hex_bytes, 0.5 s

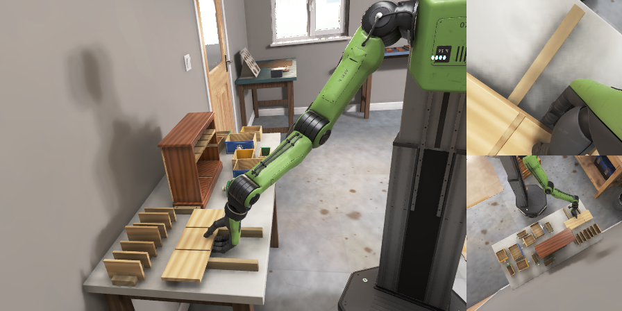R -140 626 759, -88 45 15, 45 89 -7, 6, tips 15 33 124, 20 56 125, 5 53 125, -12 58 122. Base. Camera 663, -5 42 91, 99 11 0

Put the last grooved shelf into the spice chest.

8045FD6FF800800800FE6800800800800800800800800800800800800800800800
